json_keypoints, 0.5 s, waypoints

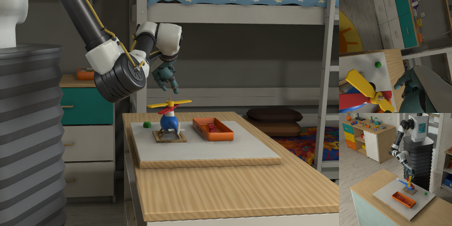R 463 -319 192, 43 -25 -87, 53 85 2, 29, tips 15 16 124, 15 77 125, 6 43 74, -10 40 65, -22 39 59. Base. Camera -952 -856 419, 92 35 -20, 36 -93 2
{"arm": {"points": [411.1, -288.5, 295.8, 450.1, -339.5, 191.5, 475.9, -298.1, 192.3], "thumb": [15.2, 16.5, 124.0], "index": [15.2, 77.1, 124.9], "middle": [6.4, 43.4, 73.8], "ring": [-9.8, 40.4, 65.2], "little": [-21.5, 39.4, 59.3]}, "base": [0.0, 0.0, 0.000]}

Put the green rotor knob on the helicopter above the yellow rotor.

{"arm": {"points": [412.1, -289.0, 302.6, 447.1, -346.5, 198.3, 480.8, -292.2, 199.3], "thumb": [15.2, 4.3, 125.6], "index": [17.7, 90.4, 126.6], "middle": [4.9, 50.9, 97.4], "ring": [-9.8, 40.3, 65.2], "little": [-21.3, 39.4, 59.1]}, "base": [0.1, 0.0, 0.000]}
